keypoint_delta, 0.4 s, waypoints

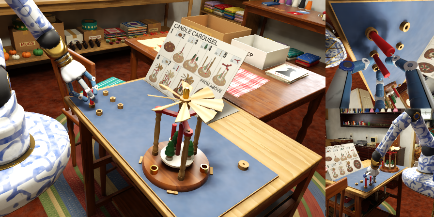R -226 548 945, 52 85 2, 85 -52 3, 30, tips 0 -23 146, 20 11 146, -20 12 147. Base. Camera 606, 4 52 85, 100 -9 0

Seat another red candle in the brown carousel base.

R500500500512493500488507499t500507500i493497500m508496500 B500500500
